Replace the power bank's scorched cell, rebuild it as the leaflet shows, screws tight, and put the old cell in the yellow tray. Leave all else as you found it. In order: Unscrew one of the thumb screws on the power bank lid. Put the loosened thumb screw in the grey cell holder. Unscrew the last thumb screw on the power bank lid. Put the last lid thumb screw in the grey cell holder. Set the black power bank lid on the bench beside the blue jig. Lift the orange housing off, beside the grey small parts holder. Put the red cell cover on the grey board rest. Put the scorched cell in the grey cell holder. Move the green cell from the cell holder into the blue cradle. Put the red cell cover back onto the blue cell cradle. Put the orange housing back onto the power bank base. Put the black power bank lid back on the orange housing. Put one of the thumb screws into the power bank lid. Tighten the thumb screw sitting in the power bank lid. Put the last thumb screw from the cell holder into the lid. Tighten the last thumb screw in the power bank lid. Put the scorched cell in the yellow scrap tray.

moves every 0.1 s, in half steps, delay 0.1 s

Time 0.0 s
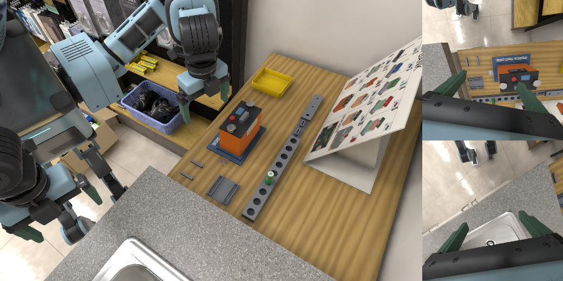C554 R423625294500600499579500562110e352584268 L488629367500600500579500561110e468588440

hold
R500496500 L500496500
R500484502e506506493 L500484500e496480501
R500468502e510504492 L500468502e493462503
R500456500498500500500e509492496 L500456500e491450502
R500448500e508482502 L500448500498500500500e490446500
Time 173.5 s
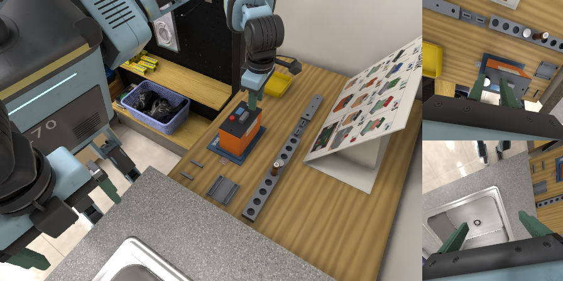C554 R448594279500600499564500577110e381561247 L523640381499600500457500410033e497573452

L544538410500414498500
L543554418500414498500
L541564424498412498500
L531572437498412498500
L523574452498416498500
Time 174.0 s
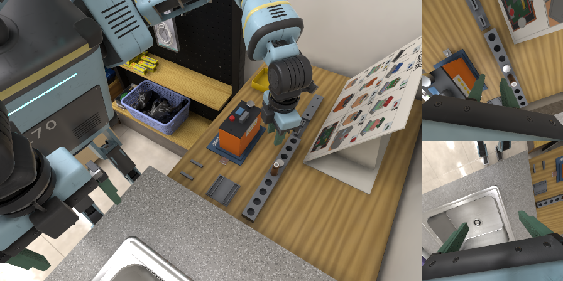C554 R448594279500600499564500577110e381561247 L535651357499600501536501407033e506569423

L517562470498424498500
L510542485500438500500
L504520496500464500500
hold
hold
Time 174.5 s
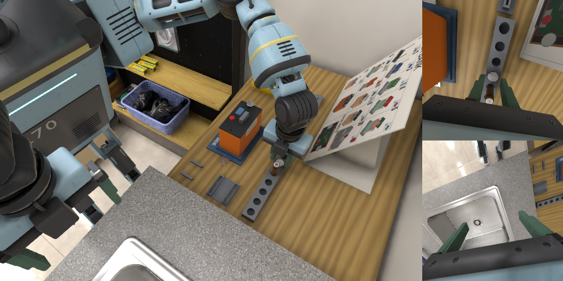C554 R448594279500600499564500577110e381561247 L539665350499600501584501445033e508574410

L500500500
L500502500
L502508502
L502516504498502498500
L502520502
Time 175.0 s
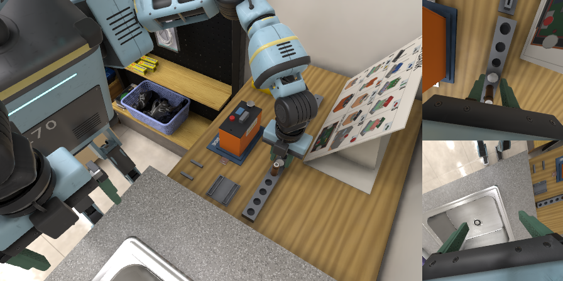C554 R448594279500600499564500577110e381561247 L539667350500600500583500444033e508575410

L500518500
L500510500
L500504500500500500479
L500504500
hold
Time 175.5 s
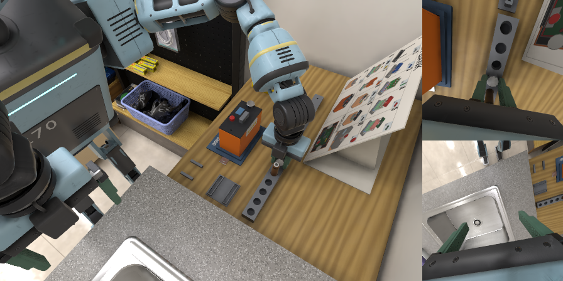C554 R448594279500600499564500577110e381561247 L539669350500600500583500444023e508576410

hold
hold
L500484500
L500466500500496500500
L498454502500474500500
L491454505500450502500
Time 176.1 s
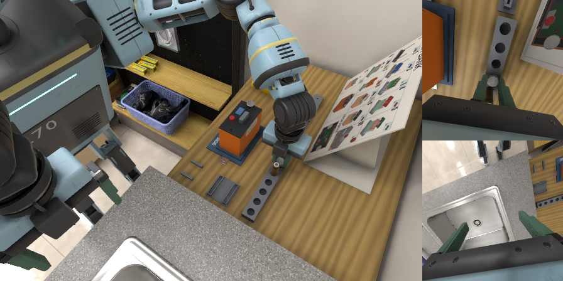C554 R448594279500600499564500577110e381561247 L539666350500600500584499445023e508574411

L485450506500422502500
L481446508500400500500
L475446511500390500500
L468448515500390502500
L462454518500392502500
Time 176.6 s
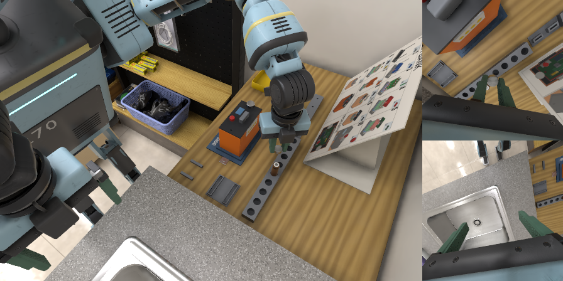C554 R448594279500600499564500577110e381561247 L534651353500600500596500528023e503560416

L458460517500394502500
L454468519500394502500
L451472523500392502500
L447480524500392500500
L445486526500390500500
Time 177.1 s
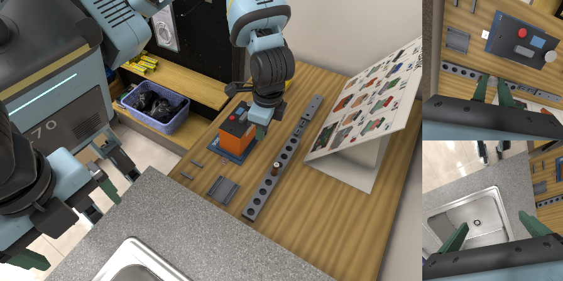C554 R448594279500600499564500577110e381561247 L521641358500600500527500596023e496547421

L445492524498390502500e462448502
L449498522498390502500e459448491
L458502519500390502500e464456484
L466506516500392502500e477474493
L475506511500408500500e495496509
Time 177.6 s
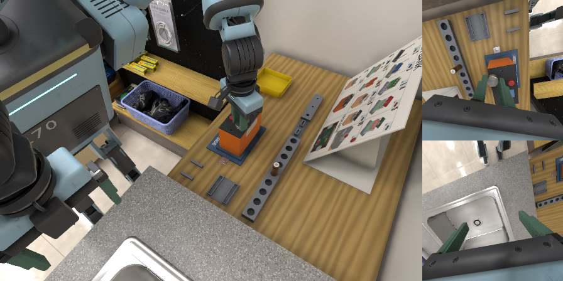C554 R448594279500600499564500577110e381561247 L508640364500600500431500573023e486535420

L483508508500428500500e508512521
L491504505500456500500e510512517
L498502502500482502500
hold
L500502500500500500500
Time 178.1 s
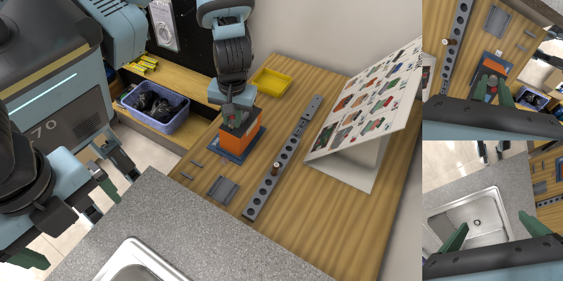C554 R448594279500600499564500577110e381561247 L505641366500600500406500534023e488537423

hold
hold
L498502500
L496508502e508510505
L498514504e511516507
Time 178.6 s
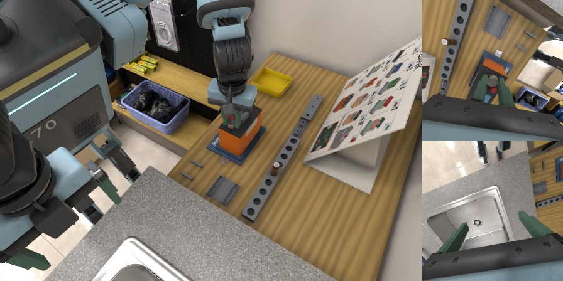C554 R448594279500600499564500577110e381561247 L504642366500600500406500535023e488538423

L500518502e513518506
L502516500e514518504
L502520500e516520502
L502522502e512516499
hold
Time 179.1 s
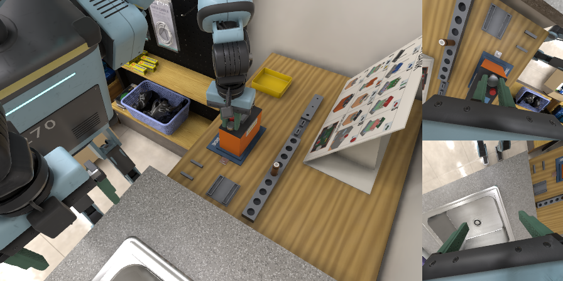C554 R448594279501600499564500577110e381561247 L504644365500600499406500535023e491541425

hold
hold
L503506508e504506502
L503498508e503508508
L501496506e505510511
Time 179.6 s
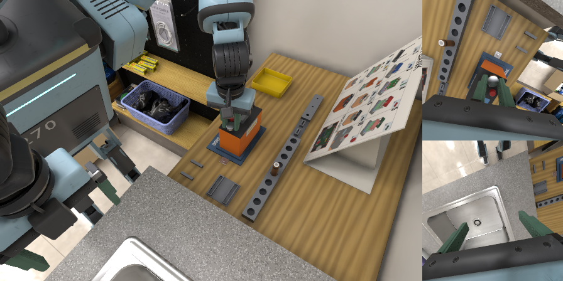C554 R448594279500600500564500577110e381561247 L504644365500600499406500535023e491542426

L500500502502500500500e507512509
L500504500e509514505
L500510500e511516505
L500514500e511518505
L502518500e511520505
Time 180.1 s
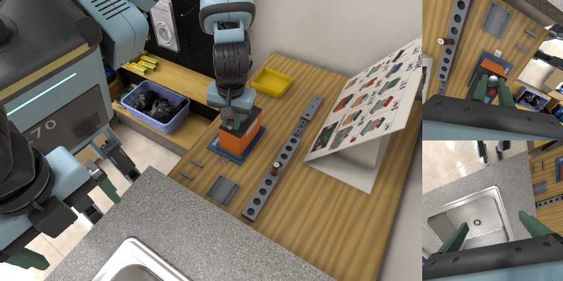C554 R448594279501600499564500577110e381561247 L504644366500600500406500535023e493545429

L502518502
hold
hold
L504506504
L504498504
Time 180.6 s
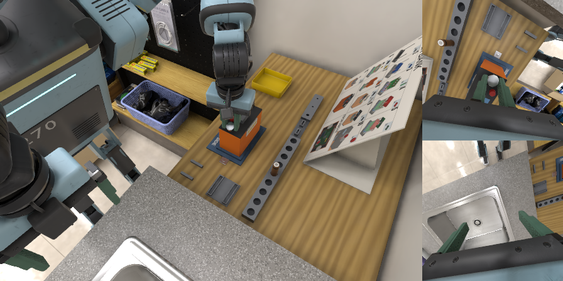C554 R448594279500600499564500577110e381561247 L504644365500600499406500535023e494547430

L504496504
L502498500
L500504500
L500510500
L500512500
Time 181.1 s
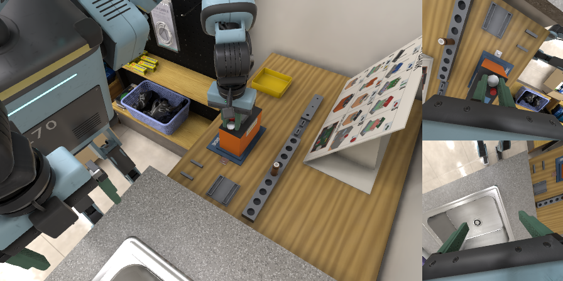C554 R448594279500600499564500577110e381561247 L504644366500600500406500535023e494547430

L500516500
hold
hold
hold
hold
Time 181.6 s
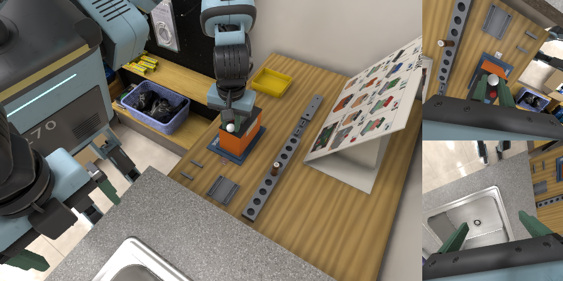C554 R448594279500600499564500577110e381561247 L504645365500600499406500535023e494547429

L501504508
L501498508
L501496506
L500498502
L500504502
L500508500
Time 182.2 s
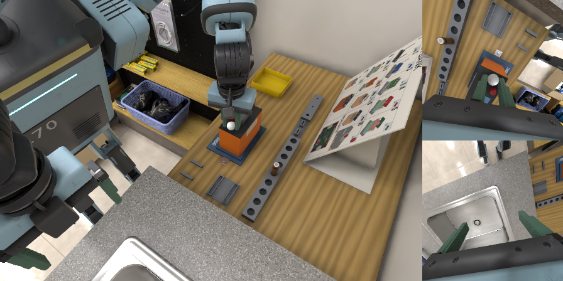C554 R448594279500600499564500577110e381561247 L504644366500600500406500535023e494547430

L500508500
L500510500
hold
hold
hold
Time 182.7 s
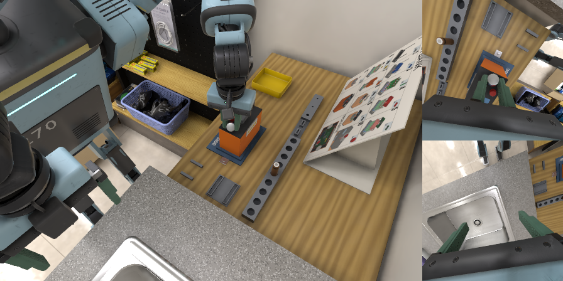C554 R448594279500600499564500577110e381561247 L504645366500600500406500535023e494547430

L502502502
L502496500
L502496500
L502498498
L500504498
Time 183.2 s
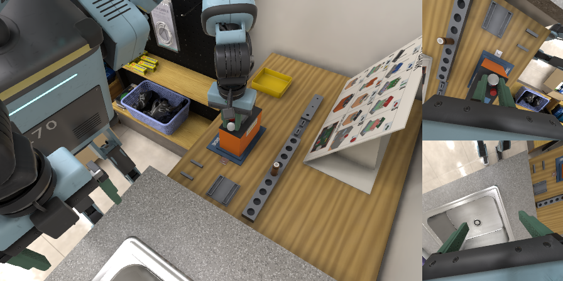C554 R448594279500600499564500577110e381561247 L505645366500600500406500535023e494547430

L500506500
L500506500
L500508500
hold
hold
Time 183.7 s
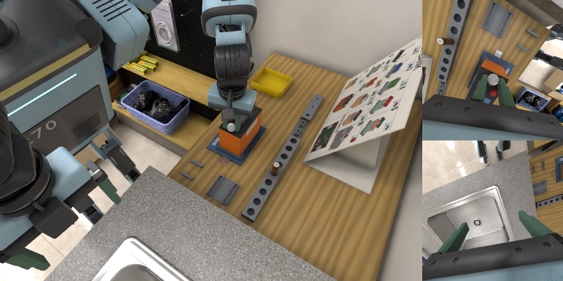C554 R448594279500600499564500577110e381561247 L505645366500600500406500535023e494547429

hold
L500488502
L498472502
L498476500
hold
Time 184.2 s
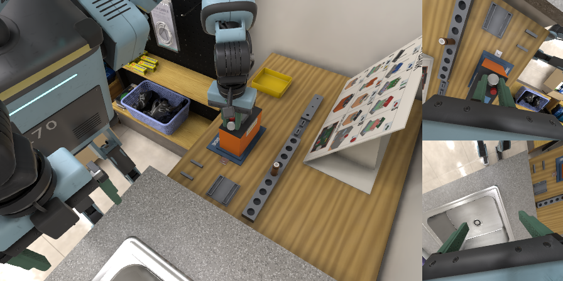C554 R448594279500600499564500577110e381561247 L505643366500600500406500535023e493546431

L500500500
hold
hold
L502500504498498502500
L503502508
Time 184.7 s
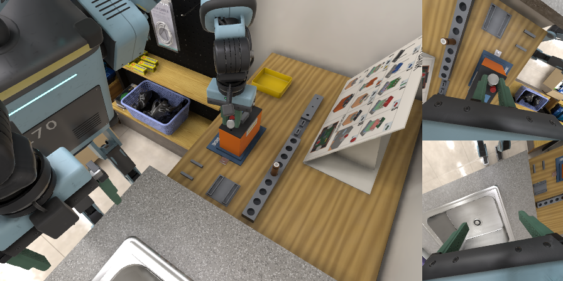C554 R448594279500600499564500577110e381561247 L504642366500600500406500535023e493546431

L503506508498500502500
L503508506498500502500
L502508502
L502508500
L500510500
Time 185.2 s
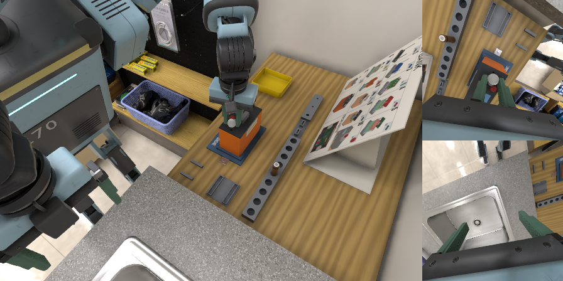C554 R448594279500600499564500577110e381561247 L505643368498600498406499534023e494548434

L502514500
L502514500
L500512500
L500510500
hold
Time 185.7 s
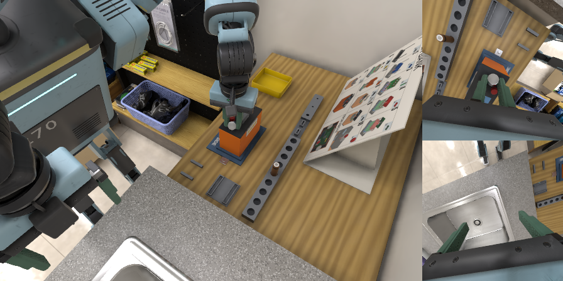C554 R448594279500600499564500577110e381561247 L505646368498600498406499534023e494549433

hold
L502502502
L502496502
hold
hold
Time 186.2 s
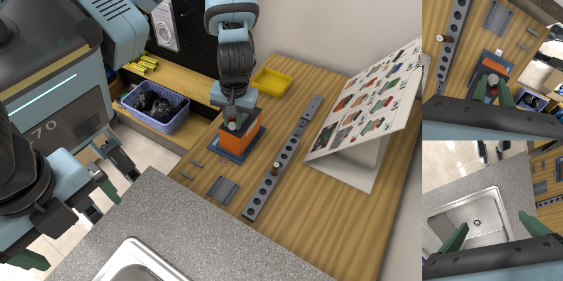C554 R448594279500600499564500577110e381561247 L505646368498600498406499534023e494549433

L500502498
L500506498
L500506500
L500506500
L500508500
hold
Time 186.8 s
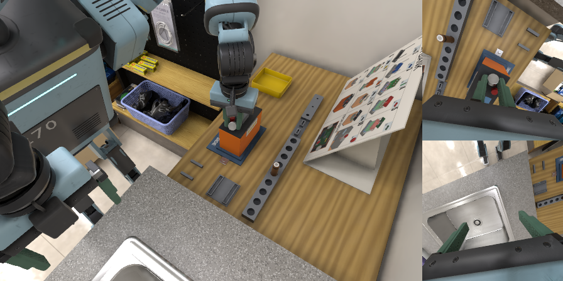C554 R448594279500600499564500577110e381561247 L506646368498600498406499534023e494549432

hold
L500502502
L500498502
L500496502
L498498502
L498502500
L500506500
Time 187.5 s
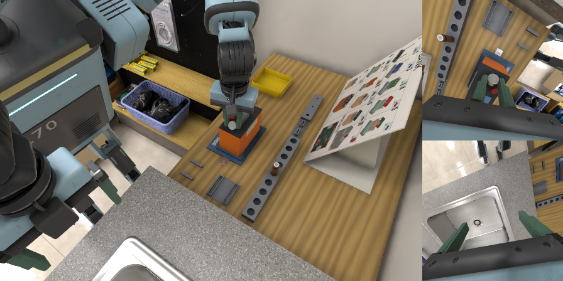C554 R448594279500600499564500577110e381561247 L505645368498600498406499534023e494549433

L502506500
L502508500
hold
hold
L500502500
L500498498
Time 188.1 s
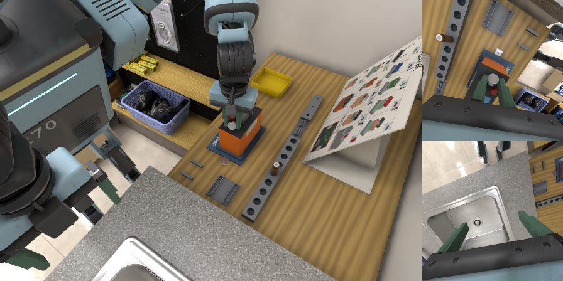C554 R448594279500600499564500577110e381561247 L505646368498600498406499534023e494549433

L500496498
L500498496
L500502498
L500506500
L500506500
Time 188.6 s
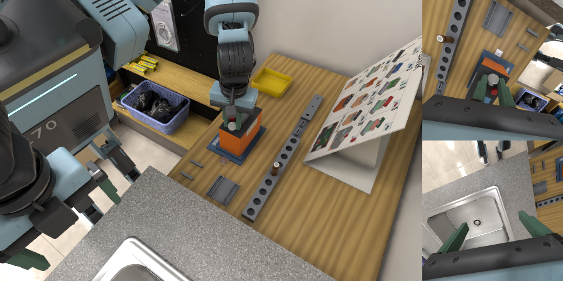C554 R448594279500600499564500577110e381561247 L505646367498600498406499534023e494549432

L500506500
L500508500
hold
hold
L500502502
L498498502
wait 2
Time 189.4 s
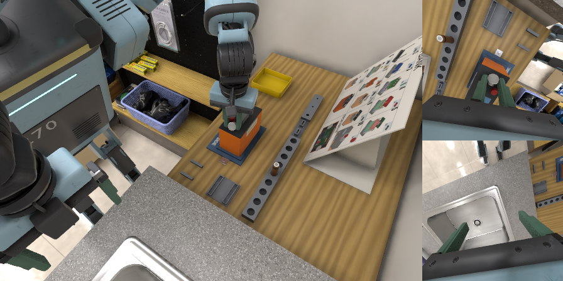C554 R448594279500600499564500577110e381561247 L505646367498600498406499534023e494549433

L500502502
L500504502
L500506500
L500508500
hold
hold
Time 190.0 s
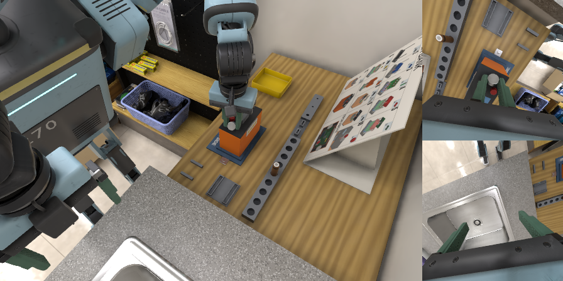C554 R448594279500600499564500577110e381561247 L505646368498600498406499534023e494549432

L502490500
L502474500
L502476500
L500490500
hold
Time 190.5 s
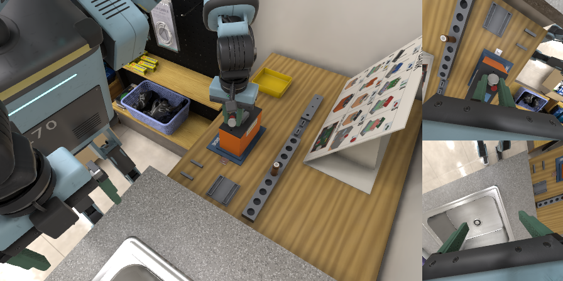C554 R448594279500600499564500577110e381561247 L505642368498600498406499534023e493548434

hold
L498506500
L496510500
L498514500
L500518500
